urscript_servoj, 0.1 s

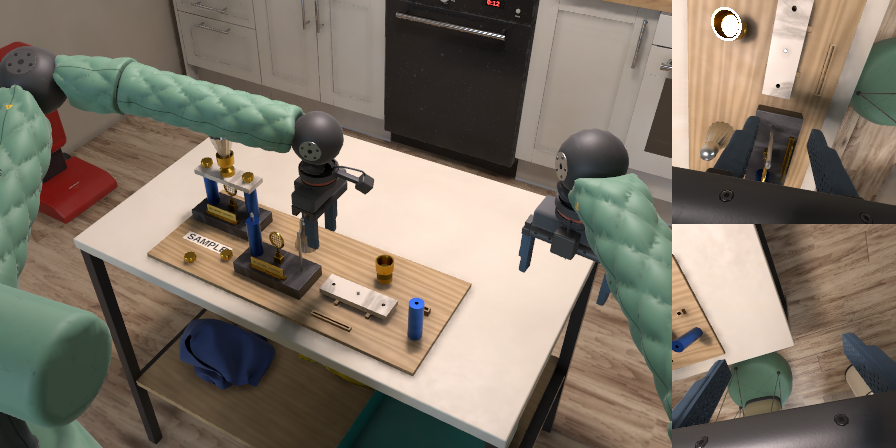R joints 123 58 -101 103 -70 102 -135, 719 -367 273, 0 0 -100, 0 -100 0, 110. L joints 123 34 -111 110 115 -81 -17, 691 70 169, 0 1 -100, -100 -8 0, 48. Torso joints 455. Camera -62 -562 1013, 60 48 -64, 60 -80 -3
servoj([2.1412, 1.0146, -1.7694, 1.7911, -1.2215, 1.7839, -2.3576]) # right
rq_move(0) # right
servoj([2.1494, 0.5982, -1.9341, 1.9165, 2.0057, -1.4112, -0.2960]) # left
rq_move(143) # left
set_torso([0.455])

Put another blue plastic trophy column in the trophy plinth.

servoj([2.1407, 1.0147, -1.7696, 1.7919, -1.2218, 1.7829, -2.3571]) # right
servoj([2.1289, 0.5112, -1.9182, 1.8802, 2.0122, -1.3851, -0.2494]) # left
